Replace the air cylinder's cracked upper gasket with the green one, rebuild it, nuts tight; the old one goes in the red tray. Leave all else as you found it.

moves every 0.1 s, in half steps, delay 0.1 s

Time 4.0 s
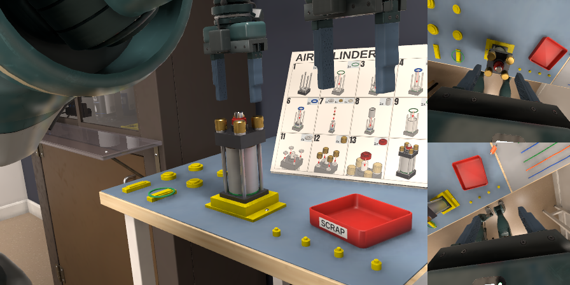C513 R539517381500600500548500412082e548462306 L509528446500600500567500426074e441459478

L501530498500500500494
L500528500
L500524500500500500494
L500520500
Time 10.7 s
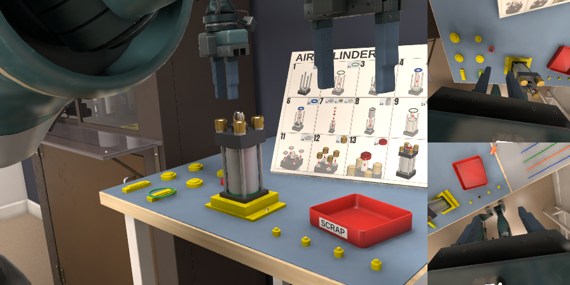C513 R539517381500600500548500412082e548462306 L506528472500600500548500412034e431464485

L549486388500576500500
L549498393500574500500
L535524419500556500500
L521540452500534500500
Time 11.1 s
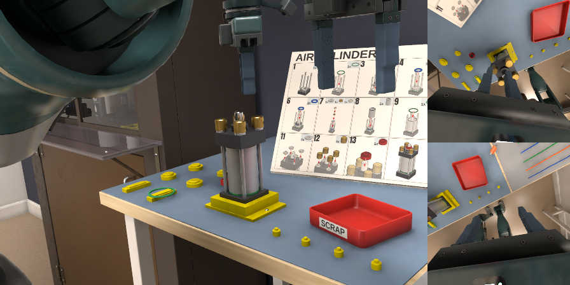C513 R539517381500600500548500412082e548462306 L515525450500600500497500400026e443462477

L509546480
L502538495500504500500
L500534500
L500528500
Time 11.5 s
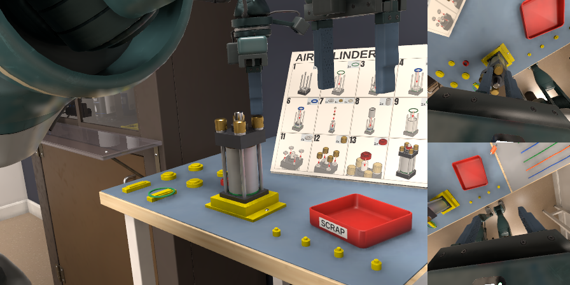C513 R539517381500600500548500412082e548462306 L517534445500600500487500401026e449466475

L500518500
L500506500498500499474
hold
L500498500500500500500
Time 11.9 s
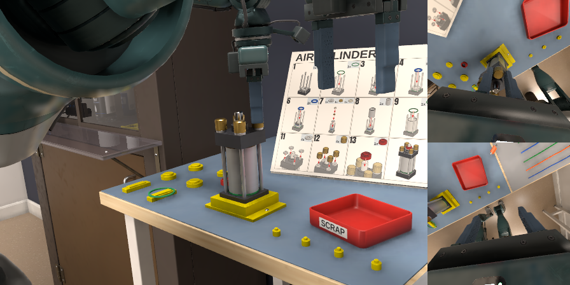C513 R539517381500600500548500412082e548462306 L517537445500600500487500401022e449468476

hold
hold
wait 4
L500498500500454500500e502490496
L500498500500410500500
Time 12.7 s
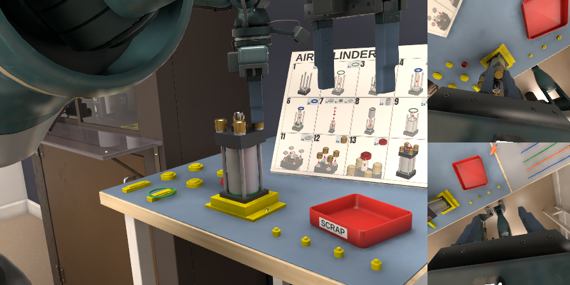C513 R539517381500600500548500412082e548462306 L517537446500600500487500401020e449468476

L500498500500388500500
L501498498500386500500e501480492
L501498498500386500500
L501498498501386498500
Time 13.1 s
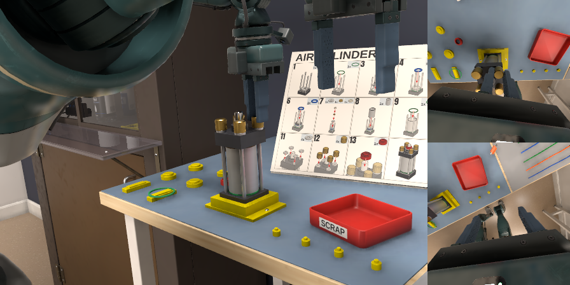C513 R539517381500600500548500412082e548462306 L517537446500600500555500416020e449465474

L501498498501386498500
L501498498500386500500e502480490
L501498498500386500500
L501498498500388500500
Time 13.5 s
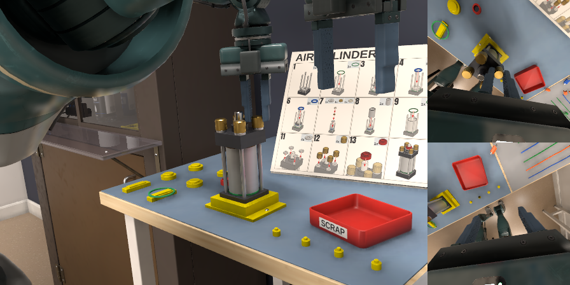C513 R539517381500600500548500412082e548462306 L517537446500600500598500483020e449462473

L501498498500388500500e501476487
L501498498501386498500
L502498496501386498500
L502498496500386500500e504474482
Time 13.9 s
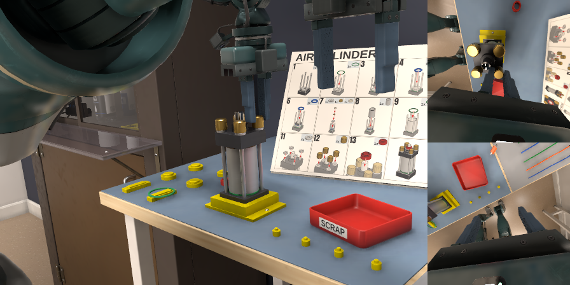C513 R539517381500600500548500412082e548461306 L517537446500600500580500559020e450457470

L501498498500386500500
L499498497500386500500
L499498497501386498500
L502498496500386500500e502472475
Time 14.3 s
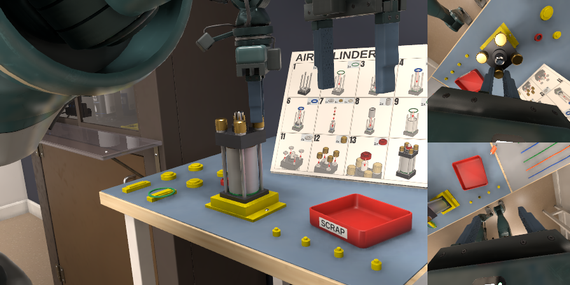C513 R539517381500600500548500412082e548461306 L517537446500600500512500599020e451452467

L502498496500388500500e504480480
L502498496500388500500e503490488
L501498498500386500500e498498499
L499498497500386500500e498498499
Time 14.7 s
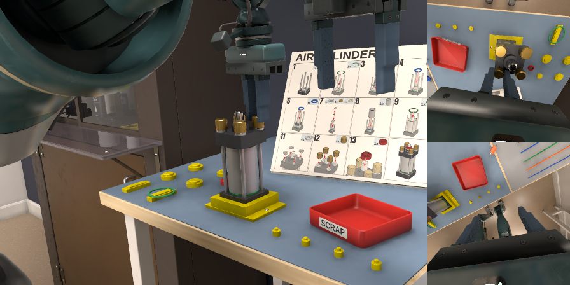C513 R539517381500600500548500412082e548462306 L517537446500600500436499577020e452448463

L499498497500386500500e500498500
L501498498500386500500e500500500
L501498498500386500500e501498498
L499498497500386500500e500500500
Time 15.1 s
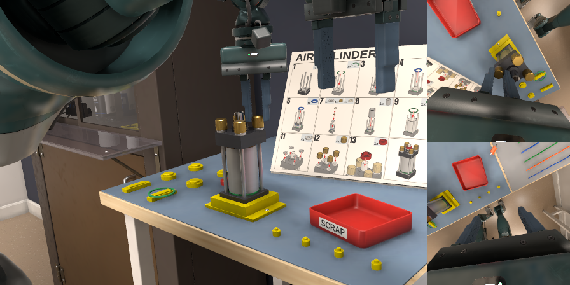C513 R539517381500600500548500412082e548462306 L517537446500600500400500506020e452448463

L499498497500386500500
L500498496498394499510
L500498496500432500506
L499500497500472500500
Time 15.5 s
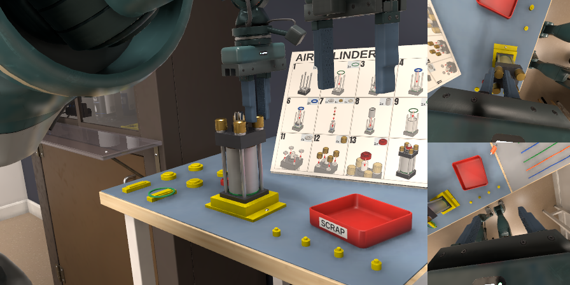C513 R539517381500600500548500412082e548462306 L517537446500600500426500433022e452446461

hold
L499500502500508500500
L500500500500548500500
L500500500499588502500
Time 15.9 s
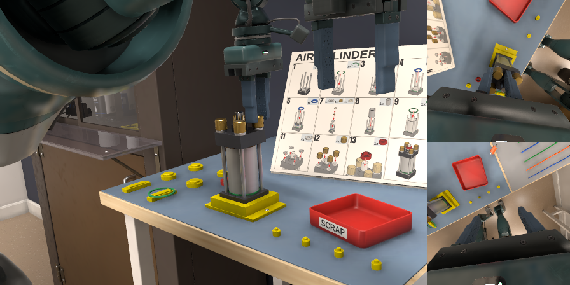C513 R539517381500600500548500412082e548462306 L517536446500600500433500426026e452445460

L499502502499612502500
L501500503500616500500
L501500503501616498500
L500500500500614500500
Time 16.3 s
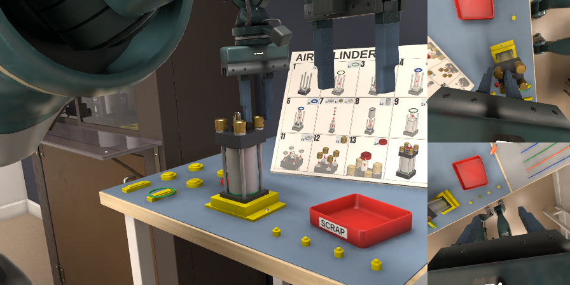C513 R539517381500600500548500412082e548462306 L517537445500600500401500488026e451451465

L500500500500614500500
L500500500500616500500
L499502502500616500500
L500502500500616500500
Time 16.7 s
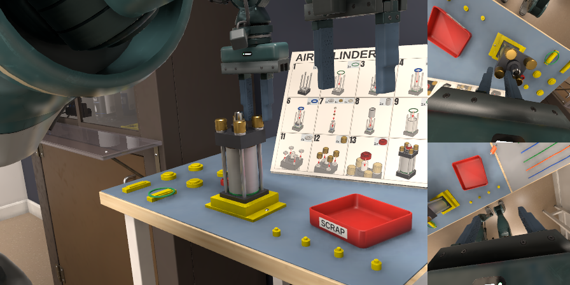C513 R539517381500600500548500412082e548462306 L517536445500600500424500565026e450456470

L502500501500616500500
L500500500500616500500
L499500502500614500500e499514508
L499500502500614500500
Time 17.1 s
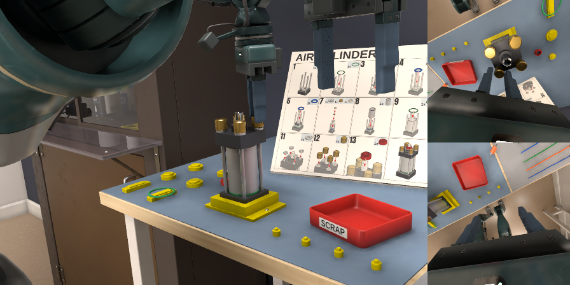C513 R539517381500600500548500412082e548462306 L517537445500600500496500600026e449461473

L500500500500616500500
L500502500500616500500
L500502500500616500500
L500500500499616502500
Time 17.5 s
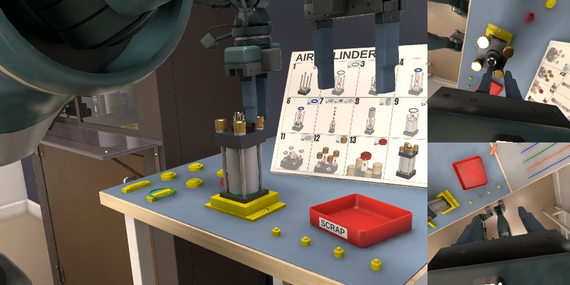C513 R539517381500600500548500412082e548461306 L517537446500600500571500571026e449465474

L500500500499616502500
L500500500500616500500e498510504
L499502502500616500500
L500500500500616500500
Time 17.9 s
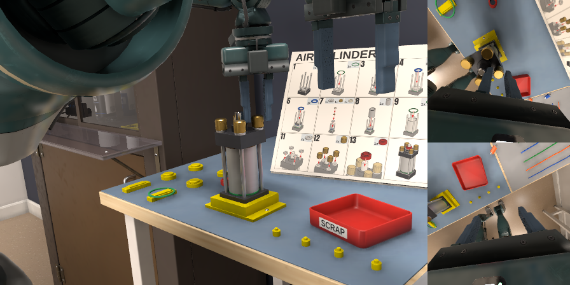C513 R539517381500600500548500412082e548462306 L517537445500600500600500495026e449468476

L500500500500616500500
L500500500500616500500
L500500500500616500500
L500502500500614500500e502506501
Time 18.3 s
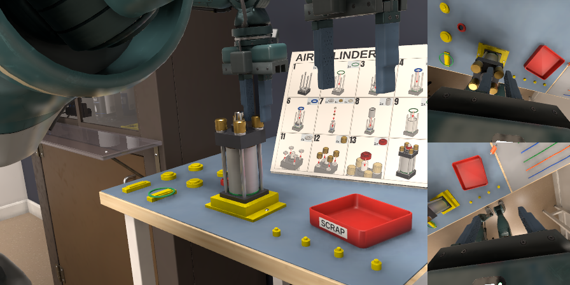C513 R539517381500600500548500412082e548462306 L517537445500600500564500423026e449471477

L500502500500616500500
L500500500502608501500
L500500500502570501500
L500500500500528500500
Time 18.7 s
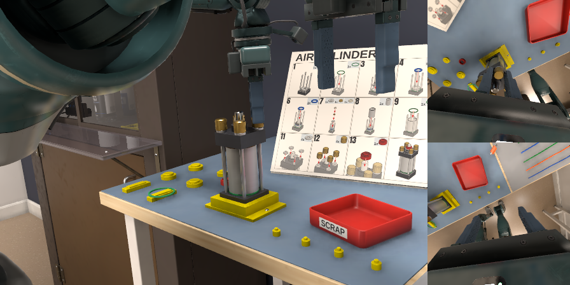C513 R539517381500600500548500412082e548461306 L517537445500600500489500401026e449473477

hold
L500500500500500500474
hold
hold
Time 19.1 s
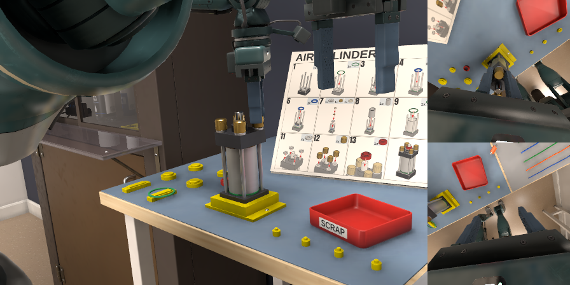C513 R539517381500600500548500412082e548461306 L517537445500600500476500403024e449473477

hold
hold
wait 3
L500500500500454500504
L500500500500408500500
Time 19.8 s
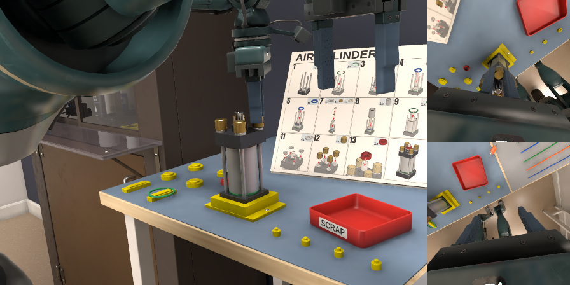C513 R539517381500600500548500412082e548461306 L517537445500600500478500402020e449473477

L500500500500386500500
L500500500500384500500e500484496
L500500500500384500500
L500500500500384500500
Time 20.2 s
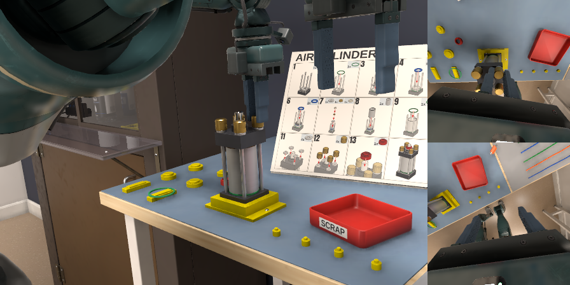C513 R539517381500600500548500412082e548462306 L517537445500600500556500417020e449472477

L500500500500384500500
L500500500501384498500
L500500500501384498500e500482496
L500500500500384500500
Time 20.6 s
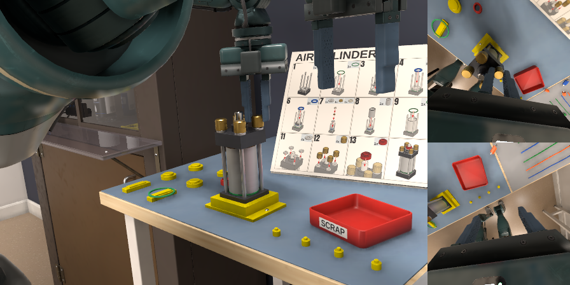C513 R539517381500600500548500412082e548462306 L517537445500600500599500485020e449469476

L501500498500384500500
L501500498500384500500
L501498498500384500500e499478493
L501498498501384498500
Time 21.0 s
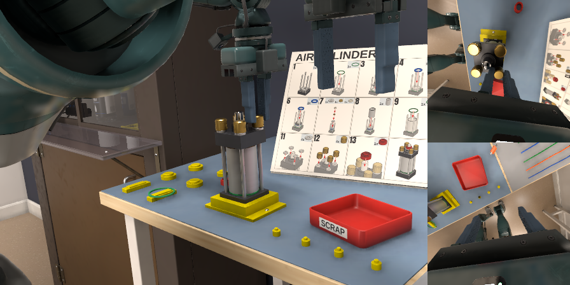C513 R538517381500600500548500412082e548462306 L517537446500600500578500563020e449466475

L501498498501384498500
L501498498500384500500
L501498498500384500500
L501498498500384500500e501476487
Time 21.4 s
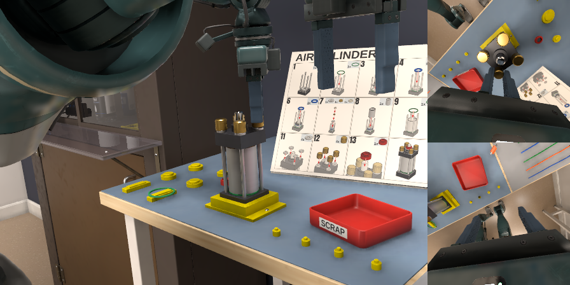C513 R539517381500600500548500412082e548462306 L517537446500600500506500600020e449462473

L501498498501384498500
L501498498501384498500
L502498496500384500500
L502498496500386500500
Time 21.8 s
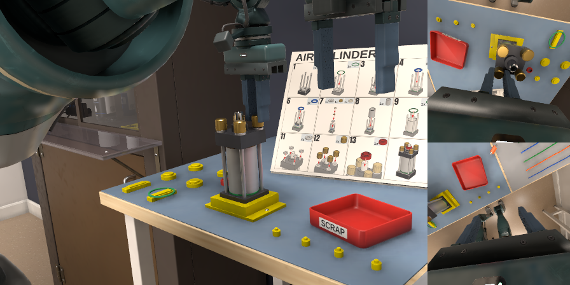C513 R539517381500600500548500412082e548462306 L517537446500600500431500572020e450458471

L500498496500386500500e504472480
L500498496500384500500
L500498496500384500500
L500498496498384499500
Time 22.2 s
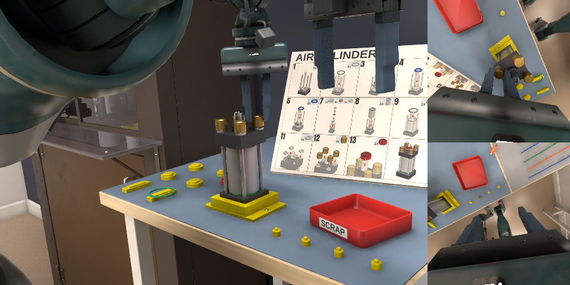C513 R539517381500600500548500412082e548462306 L517537446500600501400500498020e451453467

L500498496498384499500
L500498496500392500510
L500498496500430500506
hold
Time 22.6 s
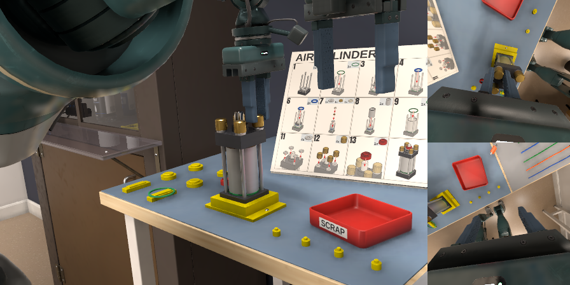C513 R539517381500600500548500412082e548462306 L517537445500600500430500428026e452448462

hold
L499502502500508500500
L500502500500546500500
L500500500500588500500
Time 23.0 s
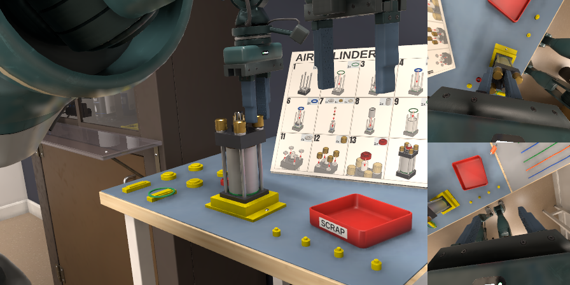C513 R539517381500600500548500412082e548462306 L517537445500600500431500428026e452447462

L501500503499610502500
L501500503500616500500
L500502500500616500500
L500500500500616500500e497520516
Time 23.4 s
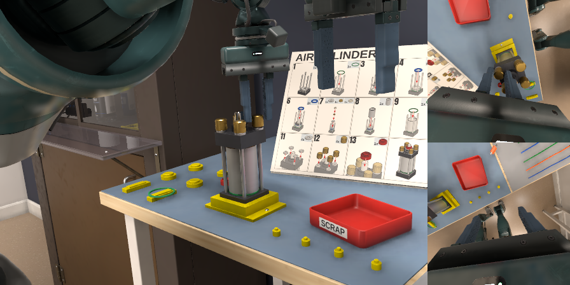C513 R539517381500600500548500412082e548462306 L517537445500600500400500498026e451452466

L499500502500616500500
L501500503500616500500
L500502500500616500500
L500500500500616500500
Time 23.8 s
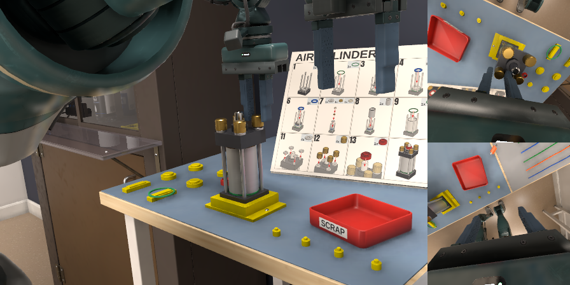C513 R539517381500600500548500412082e548462306 L517537445500600500431500572026e450457470

L500500500500614500500
L500500500500614500500
L500502500500616500500e499516508
L499500502500616500500
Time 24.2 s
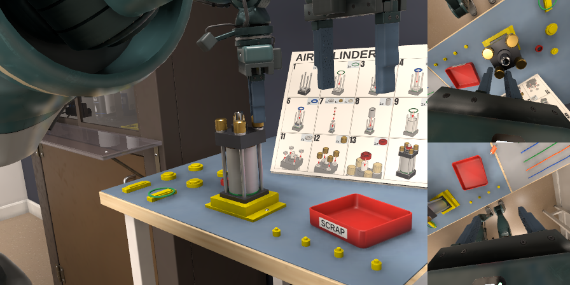C513 R539517381500600500548500412082e548462306 L517537445500600500506500600026e450462473

L500500500500616500500
L500500500500616500500
L500502500500616500500
L500500500500616500500
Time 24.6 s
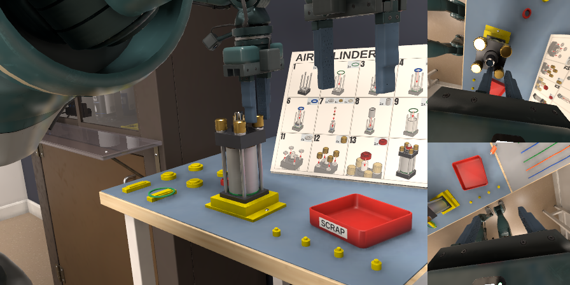C513 R539517381500600500548500412082e548461306 L517537445500600500578500563026e449465475

L499500502499616502500e501512503
L499500502500616500500
L500500500500616500500
L500500500500616500500
